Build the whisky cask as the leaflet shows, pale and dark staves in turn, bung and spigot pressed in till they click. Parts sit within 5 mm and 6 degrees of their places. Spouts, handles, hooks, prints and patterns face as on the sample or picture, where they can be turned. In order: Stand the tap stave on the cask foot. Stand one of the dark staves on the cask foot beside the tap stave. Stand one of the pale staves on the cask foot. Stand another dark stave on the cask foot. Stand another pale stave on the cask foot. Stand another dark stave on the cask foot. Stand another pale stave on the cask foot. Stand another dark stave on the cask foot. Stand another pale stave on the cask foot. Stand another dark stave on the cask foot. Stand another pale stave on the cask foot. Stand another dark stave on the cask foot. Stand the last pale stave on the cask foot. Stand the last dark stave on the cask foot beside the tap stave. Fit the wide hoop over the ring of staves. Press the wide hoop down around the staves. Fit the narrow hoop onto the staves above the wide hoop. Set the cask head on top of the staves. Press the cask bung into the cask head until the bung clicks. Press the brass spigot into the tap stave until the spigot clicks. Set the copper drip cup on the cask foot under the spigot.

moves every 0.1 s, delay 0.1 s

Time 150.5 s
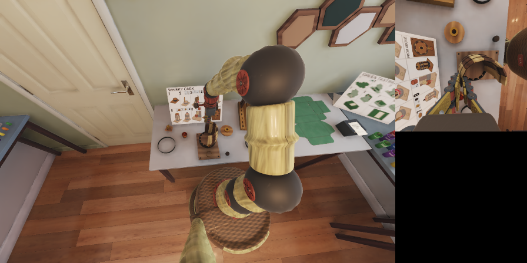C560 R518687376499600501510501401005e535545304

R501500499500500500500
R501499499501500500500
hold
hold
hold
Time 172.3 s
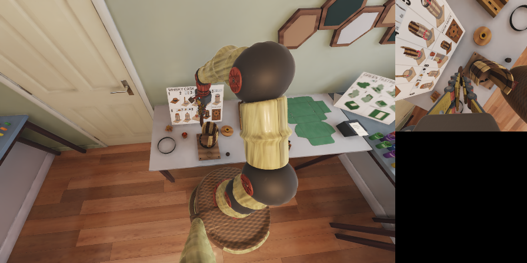C560 R508676384501600500565500424005e532544302

R488500468499483501500
R493501480499489501500
R497500490499494500500
hold
hold
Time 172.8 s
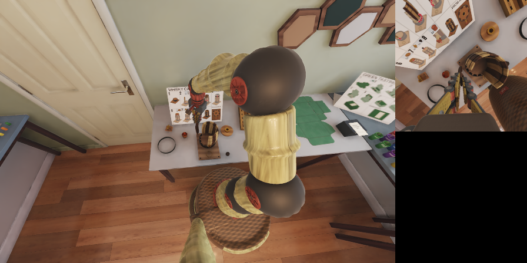C560 R501677371500600500584500445005e531542296

R501498499
hold
hold
hold
R502499500
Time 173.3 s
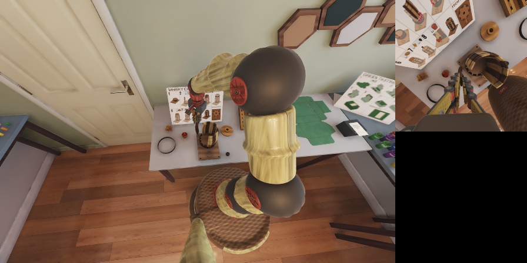C560 R501677371500600500584499445005e531542295

R503499500
R503499500
hold
hold
hold
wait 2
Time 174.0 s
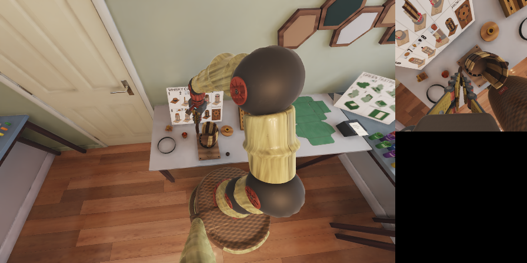C560 R502677371500600499584499445005e531542296

hold
R509500497501500501500
R516502494
R520503492501500502500
R518503494
R511505496
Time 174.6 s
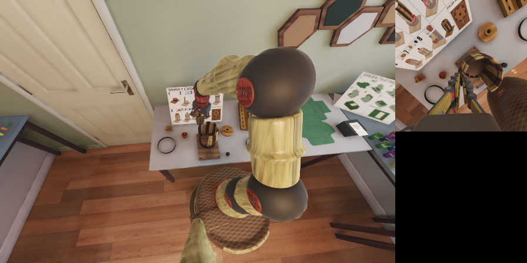C560 R507679369498600501584502445005e533541293

R504506499
R501506499
R501504499
R501502498
hold
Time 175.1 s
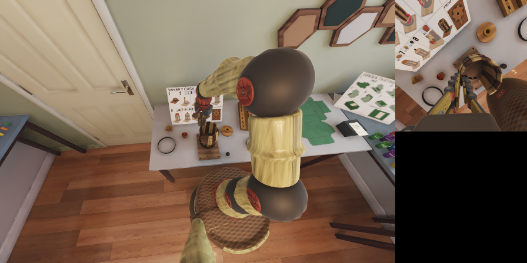C560 R509681369499600501584502445005e534542294

hold
hold
R503508497
R504514496499500500500
R505520494
R505526492498500499500
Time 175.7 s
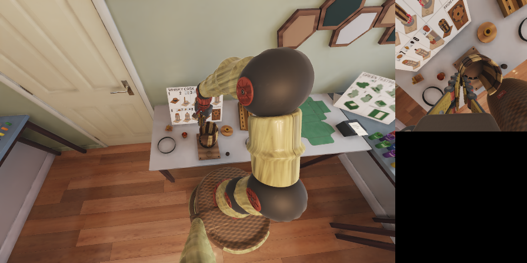C560 R509681370498600502584503445005e534542296

R505528492
R505528492
R504523493
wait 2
R504525493
R503527493
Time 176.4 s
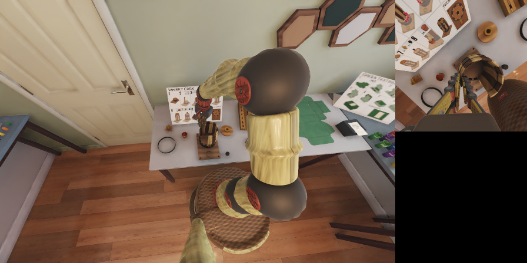C560 R509684370498600502584503446005e533543298

R503528493
hold
R504523493496500499500
hold
hold
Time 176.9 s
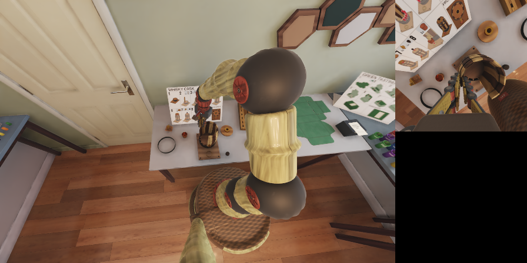C560 R509685370498600501584502446005e533543299

hold
hold
R504522493
hold
R504521492498500499500
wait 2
R504521493
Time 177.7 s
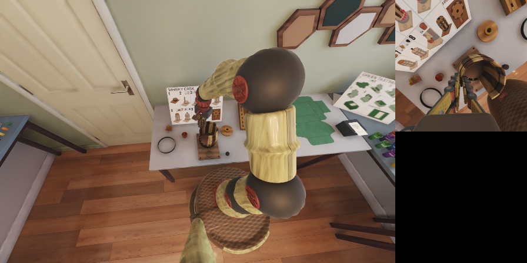C560 R509686370499600501584502446005e533544299

R504524493
R504527493498499499500
R504528493
hold
hold
R504526493
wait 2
R503516495498500500528
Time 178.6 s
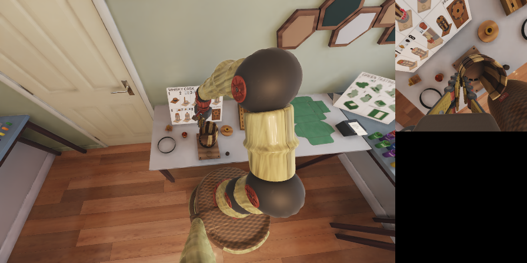C560 R508687370499600502584502446005e532544300

R502508497
R502503498499501500500
R501500499
R501498500
hold
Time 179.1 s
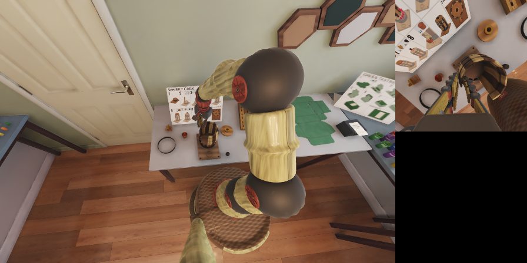C560 R509686369499600500584501445019e533544298

R502499498
hold
hold
hold
R501489500
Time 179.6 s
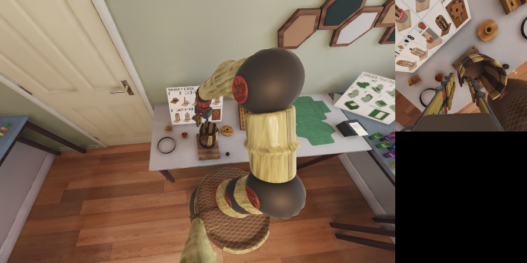C560 R509687368499600500584501445034e533544297

R502480500
R506475502500503500500
R512479505500507499500
R522487513499514499500
R531495521499521500500
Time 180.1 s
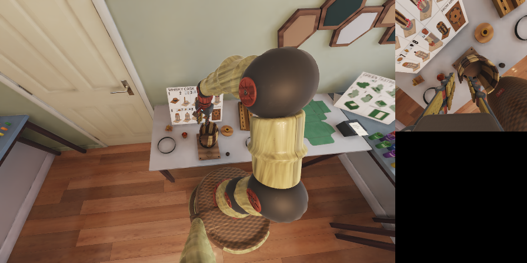C560 R511678370499600501581501441034e535541293

R542500528500528500500
R549500532500533500500
R552499533500535500500
R553499534500536499500
R552499534501536499500
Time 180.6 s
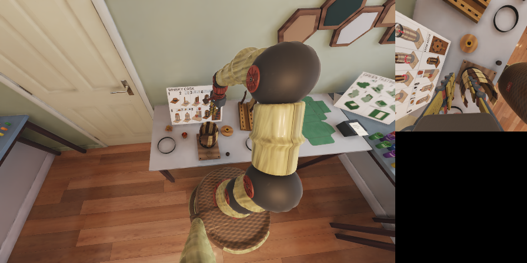C560 R531677384499600499543500410034e541543302

R552499534501536499500
R552499534501536499500
R552500534500536499500
R552499534500536499500
R552499534501536499500
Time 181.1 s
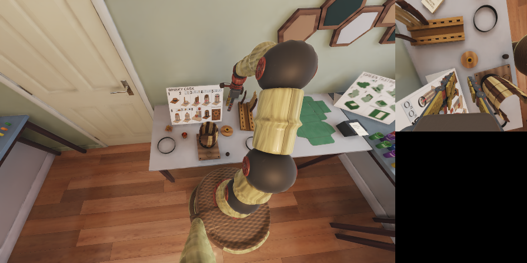C560 R558678402498600499479499402034e550550316

R552499534501536499500
R551499534501536499500
R551499534500535499500
R550499534500535499500
R550499534501536498500
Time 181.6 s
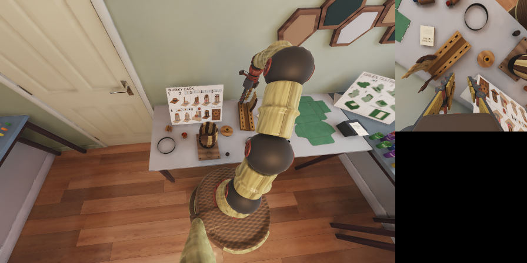C560 R585678420498600499424498434034e563561330

R550501534501536498500
R548507532501534499500
R544514529501531499500
R533519522501524499500
R522518516501517499500
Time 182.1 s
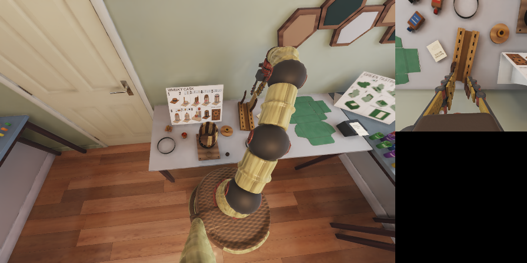C561 R610681437499600499400499490034e576579344

R511512508501510499500
R505505503501505499500
hold
hold
hold
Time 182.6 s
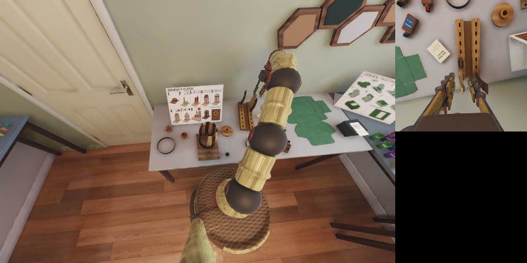C561 R617687442499600500400499508034e580587348

hold
hold
R499498499
R497498498
hold
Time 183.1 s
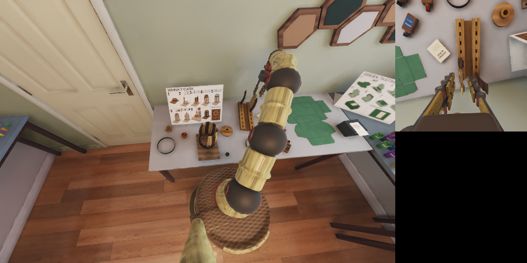C561 R617688442499600500400499508034e580587348

hold
R499497499
hold
R499498498500500500466
R499504498
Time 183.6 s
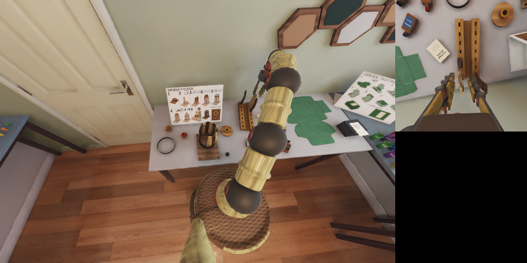C561 R616687443499600500400499508034e580587348

R499511499
R499513499500501500500
R499509499
R499503498
R499499498
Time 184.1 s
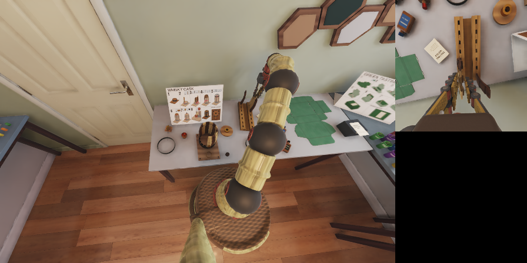C561 R616693443499600500400499509013e580590349

hold
hold
hold
R500488499
R499477499
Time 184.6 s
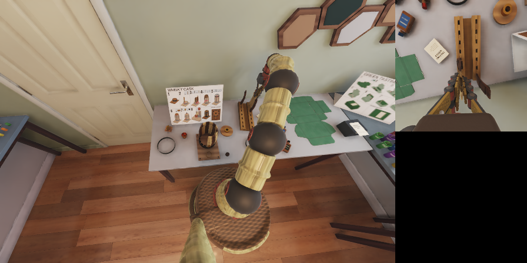C561 R616693443499600500400499509006e580590349

R494467499
R487466498
R475469498500498499500
R464476496500494500500
R456485488500484500500
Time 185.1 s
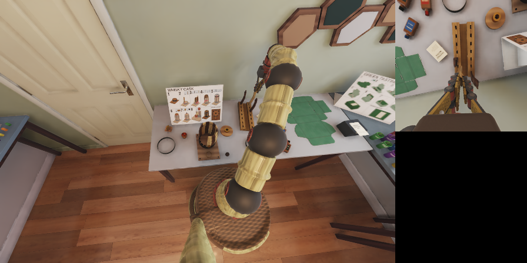C561 R609678443500600500400500507005e576582347

R453492478500473500500
R450496471500465500500
R447497467499462500500
R446497466499460501500
R445498466499460501500
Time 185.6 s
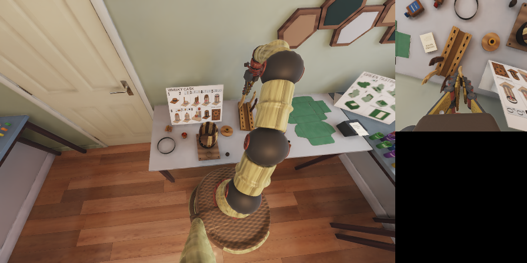C560 R584676430501600501411501454005e563566337

R446498467499460501500
R446498467499459500500
R446497466499459500500
R445497466499460501500
R445497466499460501500
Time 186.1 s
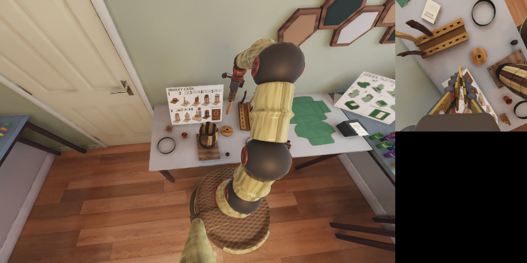C560 R557676413501600501465501406005e551554324

R445498467499460501500
R445498467499459501500
R446498467499460501500
R445499468499461501500
R444498470500462501500
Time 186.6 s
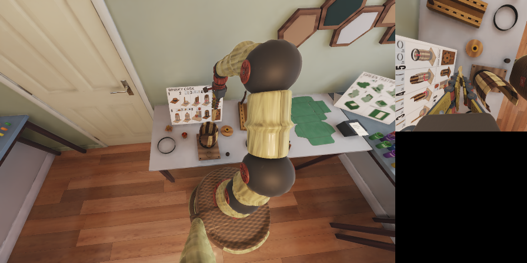C560 R529676396501600500536500407005e540547312

R444498473500463501500
R445498474499464501500
R452499473499467500500
R462499471499470501500
R478500464499472501500
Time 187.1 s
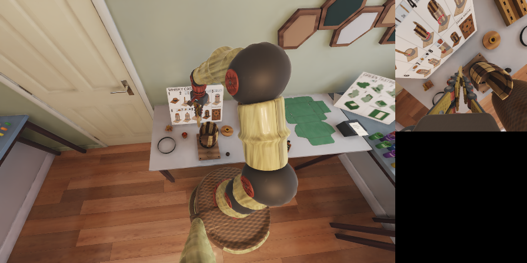C560 R502676382501600500585499447005e531544303

R492500458500474501500
R501501458500479501500
R503501465499483501500
R503501478499489500500
R501500490499494500500
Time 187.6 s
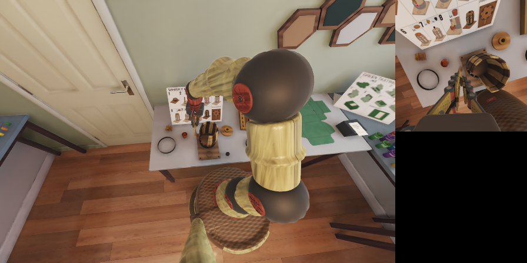C560 R498677364500600501599500483005e531541292

R501499496
hold
hold
hold
hold
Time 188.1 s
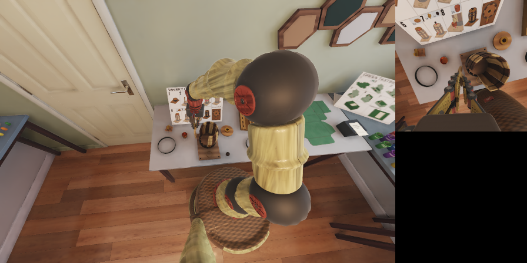C560 R498677362500600500599500486005e532540289

hold
R503499500
hold
hold
hold
hold
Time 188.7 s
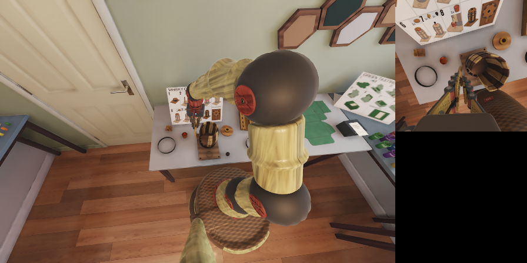C560 R499677362500600500599500486005e532540290

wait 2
R510499500
R517501500
R521502501500499501500
R519503501
R513504500
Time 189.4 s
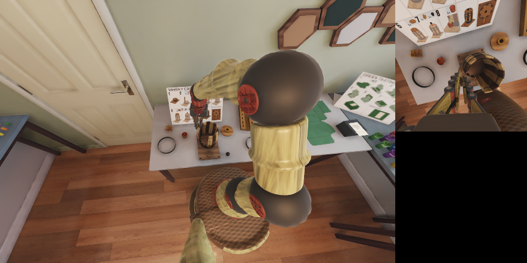C560 R504678362499600500599501487005e533540289

R505506499500500500500
R501506499
R501504499
R502501499
hold
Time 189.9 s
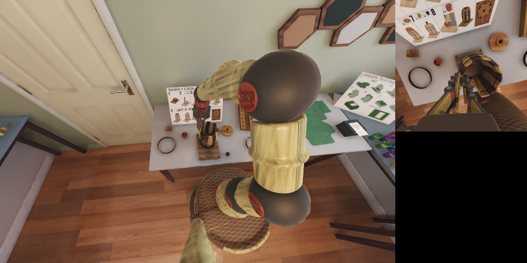C560 R507681363499600500599501487005e534541291

hold
hold
R502506498
R503512497499500499500
R505519495
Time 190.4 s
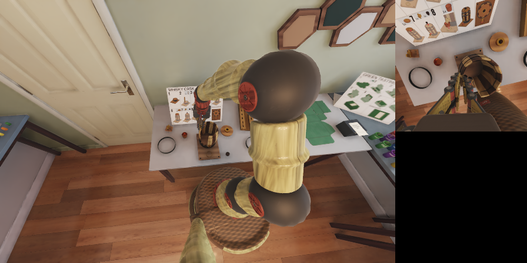C560 R507682363498600500599501487005e534541292

R505524494
R505527493498500499500
R505528492
hold
R504528493
